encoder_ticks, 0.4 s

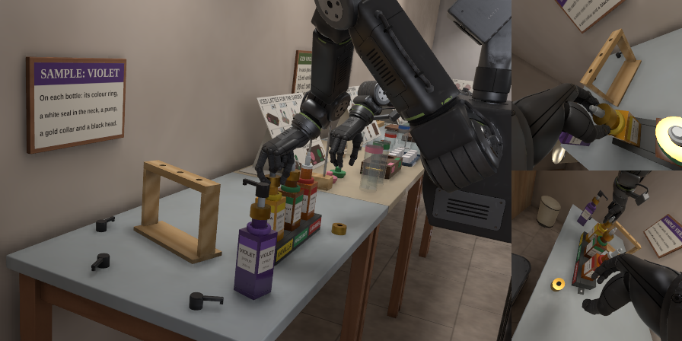R joints 110 82 -101 136 106 -58 -14, 364 -198 971, 0 0 -100, 41 91 0, 37, tips 13 15 104, 20 64 105, 5 64 105, -9 34 56, -18 33 50. L joints 144 11 -135 125 98 -69 138, 428 101 971, 0 0 -100, -71 -71 0, 25, tips 14 -20 104, 19 -61 105, 5 -55 104, -8 -35 48, -18 -35 43. Torso joints 645. Base. Camera 14 1080 1249, 41 -88 -24, -89 -44 9
3295,2977,900,3596,3255,1394,1892,37,13,15,104,20,64,105,5,64,105,-9,34,56,-18,33,50,3683,2170,517,3469,3157,1261,3623,25,14,-20,104,19,-61,105,5,-55,104,-8,-35,48,-18,-35,43,645,0,0,2048

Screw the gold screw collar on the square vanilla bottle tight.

3295,2977,899,3596,3254,1394,1893,37,13,15,104,20,64,105,5,64,105,-9,34,56,-18,33,50,3666,2305,528,3563,2945,1335,3432,11,17,-51,92,17,-40,99,5,-44,99,-8,-35,48,-18,-35,44,646,0,0,2048
